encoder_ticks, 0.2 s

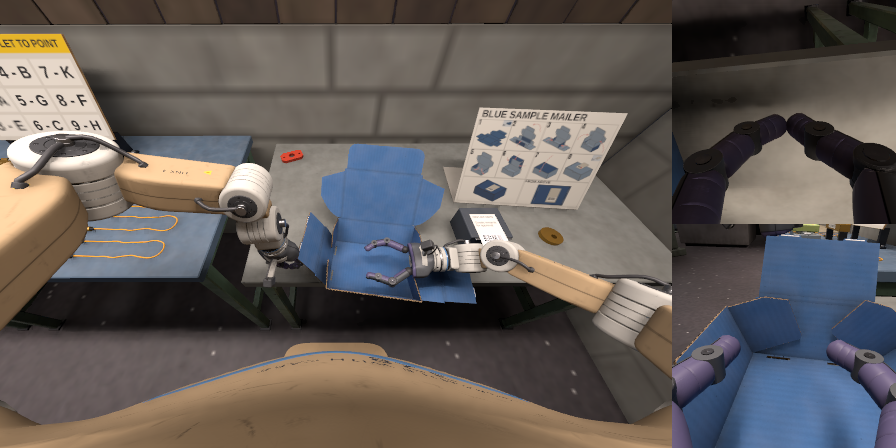R joints 34 41 -67 77 -31 45 114, 346 -91 890, 3 99 -13, 100 -3 -1, 59, tips 0 -38 146, 0 37 146. L joints 82 15 -106 101 -71 -19 82, 354 126 847, 12 -3 -99, 7 100 -3, 0, tips 0 10 146, 0 -6 147. Torso joints 552. Base. Head 0 54. Camera 92 -2 1411, 58 0 -81, 0 -100 0
2432,2511,1288,2927,1692,2558,3342,59,0,-38,146,0,37,146,2975,2215,842,3199,1240,1828,2976,0,0,10,146,0,-6,147,552,0,0,2048,2047,2666

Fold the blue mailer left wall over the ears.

2416,2575,1330,3004,1691,2547,3379,60,0,-39,146,0,38,146,3034,2316,856,3329,1253,1835,2927,59,0,41,146,0,-42,147,555,0,0,2048,2047,2666
